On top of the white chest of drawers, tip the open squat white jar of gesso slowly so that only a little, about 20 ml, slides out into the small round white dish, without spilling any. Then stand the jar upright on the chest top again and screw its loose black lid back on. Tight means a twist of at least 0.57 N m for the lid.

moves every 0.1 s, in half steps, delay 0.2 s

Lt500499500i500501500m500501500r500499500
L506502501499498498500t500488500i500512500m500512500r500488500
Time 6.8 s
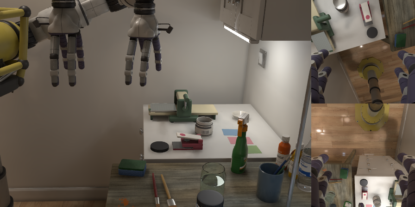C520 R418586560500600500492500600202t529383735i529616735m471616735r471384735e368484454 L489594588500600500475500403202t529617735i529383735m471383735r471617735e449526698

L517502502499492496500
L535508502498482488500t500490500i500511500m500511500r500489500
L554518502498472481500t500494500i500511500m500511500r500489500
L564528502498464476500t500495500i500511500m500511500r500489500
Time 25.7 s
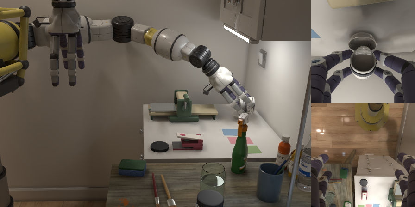C520 R418586560500600500492500600202t529383735i529616735m471616735r471384735e368484455 L614651653569572494509500600056t530540734i529458734m471454734r471546735e454568713

hold
L500498500
R500500500
hold
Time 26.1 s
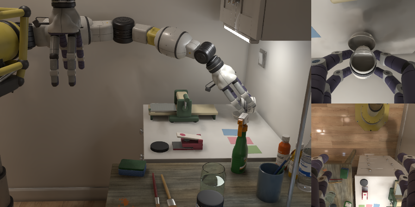C520 R418586560500600500492500600202t529383735i529616735m471616735r471384735e368484454 L614651652565576494509500600056t530540734i529458734m471454734r471546735e455568709

hold
Le501490494
L499500498e501472492
Le503462487
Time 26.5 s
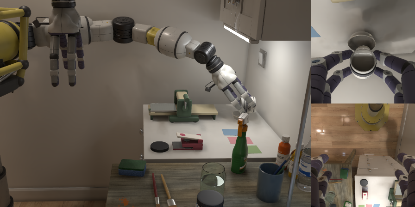C520 R418586560500600500492500600202t529383735i529616735m471616735r471384735e368485454 L614650652565575494509500600056t530540734i529458734m471454734r471546735e455567709

Le503460485
Le503460482
Le504460476
Le501462479
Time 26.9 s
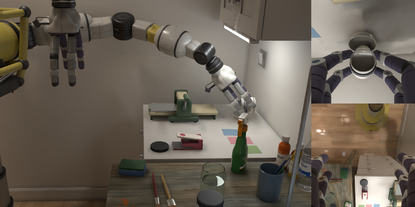C520 R418586560500600500492500600202t529383735i529616735m471616735r471384735e368484454 L614650651566575494509501600056t530540734i529458734m471454734r471546735e455559706

L500496500e501460473
Le503462469
Le503470472
Le503472472
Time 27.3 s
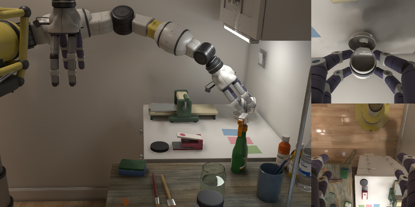C520 R418586560500600500492500600202t529383735i529616735m471616735r471384735e368485454 L614650652566575493509501600056t530540734i529458734m471454734r471546735e455551702

Le503472469
Le499468467
hold
L500498500
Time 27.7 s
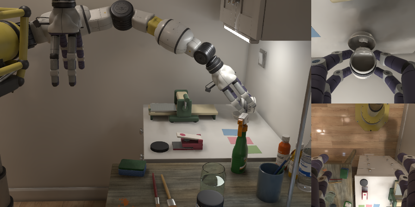C520 R418586560500600500492500600202t529383735i529616735m471616735r471384735e368485454 L614651652566575493509501600056t530540734i529458734m471454734r471546735e455545696

Le501496492
L500498500
hold
hold
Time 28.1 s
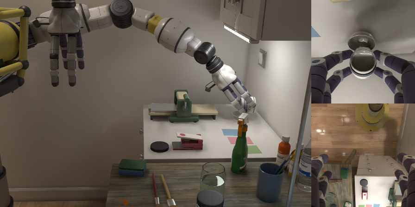C520 R418586560500600500492500600202t529383735i529616735m471616735r471384735e368484454 L614651652566575494509501600056t530540734i529458734m471454734r471546735e455544694

hold
hold
hold
hold
